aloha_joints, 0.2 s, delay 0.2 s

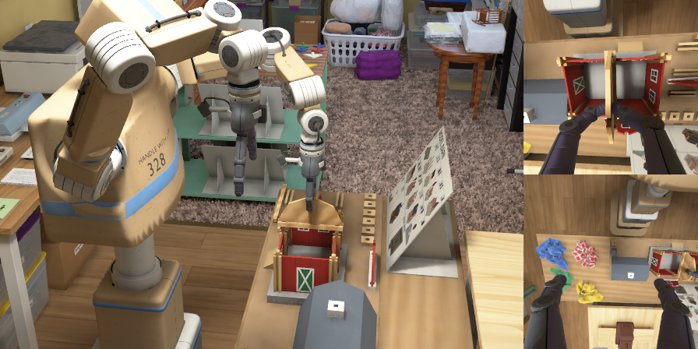R joints 158 18 -126 93 -84 61 57, 336 -234 535, 0 0 -100, 0 100 0, 126, tips 0 -74 146, 0 74 147. L joints 102 21 -111 90 -70 12 70, 421 181 227, 0 -7 -100, -1 100 -7, 0, tips 0 7 145, 0 -9 145. Torso joints 620. Base. Camera 574 -1473 1181, -15 87 -46, 99 16 -1
[1.785, 0.365, -1.930, 1.577, -1.222, 0.214, 1.228, 0.00, 0.000, 0.007, 0.145, 0.000, -0.009, 0.145, 2.755, 0.313, -2.201, 1.627, -1.474, 1.071, 0.989, 1.00, 0.000, -0.074, 0.146, 0.000, 0.074, 0.147, 0.620, 0.000, 0.000, 0.000]

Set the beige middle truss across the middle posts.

[1.760, 0.349, -1.942, 1.556, -1.212, 0.200, 1.221, 0.00, 0.000, -0.013, 0.134, 0.000, 0.021, 0.126, 2.755, 0.313, -2.201, 1.627, -1.474, 1.071, 0.989, 1.00, 0.000, -0.074, 0.146, 0.000, 0.074, 0.147, 0.620, 0.000, 0.000, 0.000]
